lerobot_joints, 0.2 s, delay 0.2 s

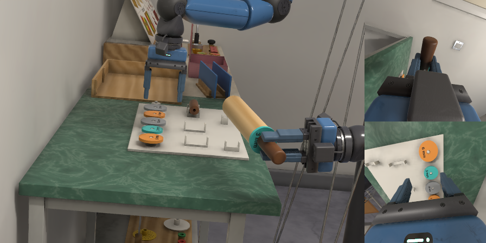R joints -2 13 82 -1 -93 120, 519 -201 127, 2 -2 -100, 88 -47 2, 74. L joints 28 -1 62 105 -56 -27, 537 254 140, 90 -43 -8, 12 5 99, 27. Torso joints 845. Base. Camera 1241 1092 476, -50 -82 -27, -86 50 9
{"right_j1.pos": -2.3, "right_j2.pos": 12.6, "right_j3.pos": 81.8, "right_j4.pos": -0.9, "right_j5.pos": -93.5, "right_j6.pos": 120.5, "right_grip.pos": 79, "left_j1.pos": 27.7, "left_j2.pos": -1.1, "left_j3.pos": 62.1, "left_j4.pos": 104.9, "left_j5.pos": -56.0, "left_j6.pos": -26.8, "left_grip.pos": 29, "t1.pos": 845.0, "forward.pos": 0.0, "left.pos": 0.0, "turn_left.pos": 0.0}

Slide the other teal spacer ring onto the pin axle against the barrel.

{"right_j1.pos": 2.0, "right_j2.pos": 14.8, "right_j3.pos": 72.6, "right_j4.pos": -0.2, "right_j5.pos": -87.3, "right_j6.pos": 117.3, "right_grip.pos": 79, "left_j1.pos": 27.8, "left_j2.pos": -1.1, "left_j3.pos": 62.1, "left_j4.pos": 105.2, "left_j5.pos": -56.3, "left_j6.pos": -26.3, "left_grip.pos": 0, "t1.pos": 845.1, "forward.pos": -0.1, "left.pos": -0.2, "turn_left.pos": 0.0}
